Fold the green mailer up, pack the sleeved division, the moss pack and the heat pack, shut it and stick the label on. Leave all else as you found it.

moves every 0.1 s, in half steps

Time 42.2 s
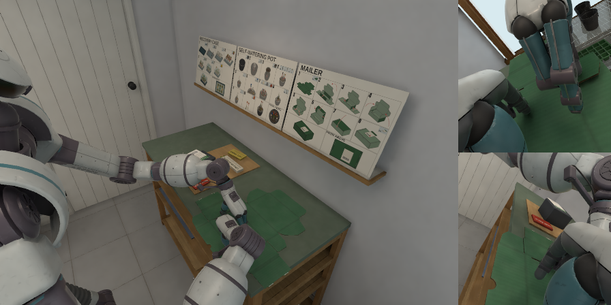C534 R495706409491596527468472591039t522517654i521599655m509554593e449688285 L505712432501600500430501572086t521516650i522374654m509445593e381674477

R507494493t500504500i500496500 Li501510502
R513474480t500505500i500495500 Li501511503
R518462464t500505499i501494499 Li501512503
R520466451t500504500i501494500 Li501513503
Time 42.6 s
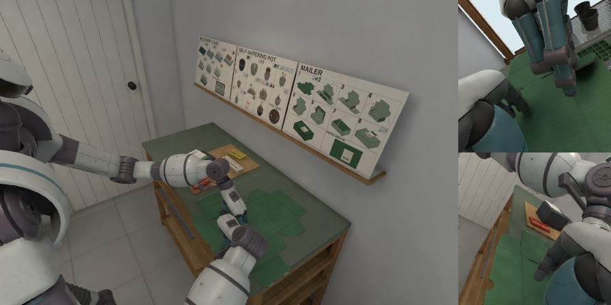C534 R497701406491596527468471590032t522522654i522594655m509554593e450686281 L505712433501600500430501572086t521515650i522374654m509445593e381674477

R518480443500498500500t500504500i501494500 Li501514503
R517492444496498500500t500504500
R514506452488494497500t500504500i500494500
R510516462480490494500t500505500i500495500
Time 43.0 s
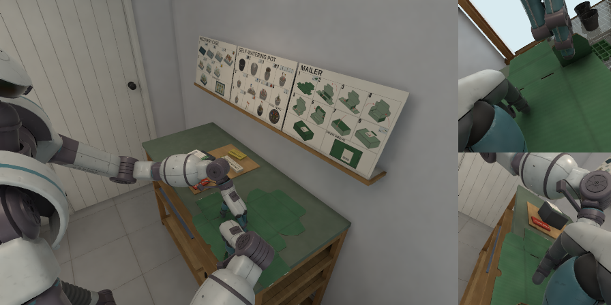C534 R499698394492597524467474591024t522526653i523588655m509554593e451681273 L505712432501600500430501572086t521516650i522374654m509445593e381674477

R506520473477488492500t500505500i500495500
R502520478475488491500t500505500i501494500e530480498
R501518484479488491500t500505500i501495500
R502512489484492495500t500505500i501494500
